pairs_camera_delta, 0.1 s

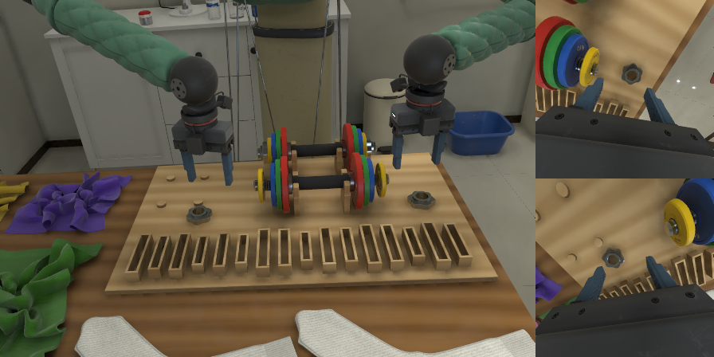R -119 -4 955, 7 84 54, 96 9 -27, 72. L 303 -38 940, 7 84 54, 99 -12 6, 71. Camera 613, -7 -84 -54

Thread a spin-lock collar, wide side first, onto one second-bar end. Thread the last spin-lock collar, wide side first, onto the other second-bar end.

R: position x=-29 y=+12 z=+3 rotation rx=+0.1 ry=+3.4 rz=+2.4 grip=+3 | L: position x=+19 y=+12 z=+7 rotation rx=-0.3 ry=-1.6 rz=-1.5
